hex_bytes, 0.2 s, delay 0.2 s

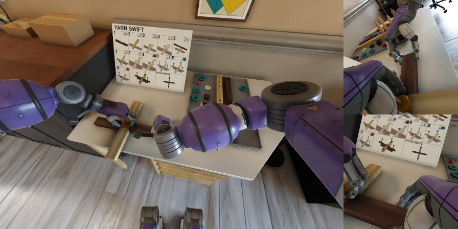R -80 476 253, -41 91 9, 21 0 98, 35, tips 15 22 124, 21 72 125, 4 73 125, -12 68 122. L -209 458 278, -1 100 -1, -97 -1 -24, 37, tips 15 -21 124, 23 -73 125, 6 -72 125, -10 -40 66. Base. Head 2 54. Camera 499, 0 81 58, 100 0 0

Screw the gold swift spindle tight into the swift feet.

800800800800800800CAC8008008008008008008008008008008008008077FB80681580D4BDAA38027CE800800826800800833800800800800800800800800800
